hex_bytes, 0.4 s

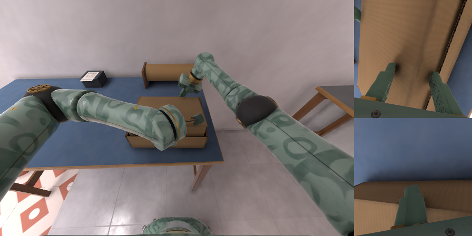R 21 406 511, -45 89 11, 89 45 3, 0. L -23 356 272, 1 79 61, 0 61 -79, 52. Base. Head 0 49. Camera 1293, 0 75 66, 100 0 0

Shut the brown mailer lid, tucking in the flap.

800800800800800800FFF7FD82A7CC57A7FA7F96D8800800800800800
